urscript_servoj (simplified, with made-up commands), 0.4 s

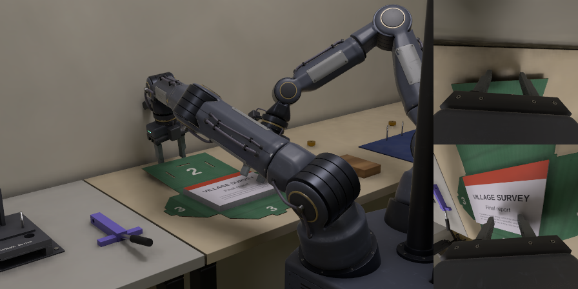R joints -4 39 34 106 -22 36 49, 399 78 46, 0 49 -87, 0 -87 -49, 52. L joints 2 69 35 34 -44 78 14, 703 119 23, 13 -19 -97, -6 -98 18, 60. Torso joints 368. Base. Camera -638 997 551, 76 -59 -29, -62 -79 -2
right: servoj([-0.0704, 0.6856, 0.6021, 1.8568, -0.3860, 0.6339, 0.8511])
right: rq_move(135)
left: servoj([0.0429, 1.2043, 0.6136, 0.5871, -0.7670, 1.3672, 0.2425])
left: rq_move(115)
set_torso([0.368])
set_base([0.000, 0.000, 0.0000])

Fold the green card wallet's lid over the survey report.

right: servoj([-0.0658, 0.6978, 0.5963, 1.8650, -0.3910, 0.6136, 0.8485])
right: rq_move(133)
left: servoj([0.0747, 1.1141, 0.6619, 0.6362, -0.6893, 1.4064, 0.2577])
set_base([0.000, 0.000, -0.0002])
